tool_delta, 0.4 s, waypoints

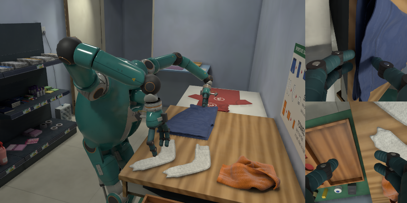R 36 453 796, 16 98 -7, 46 -1 89, 59, tips 0 -38 146, 12 37 147, -12 38 146. L 382 607 1643, -20 71 -68, -21 -71 -68, 28, tips 0 34 145, 12 -10 147, -12 -12 146. Base. Camera 1476, 1 33 94, 100 -3 0

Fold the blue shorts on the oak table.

R500500500500500500501t500500500i500500500m500500500 L500501499499500500493t500499501i500508500m500508500 B500500500
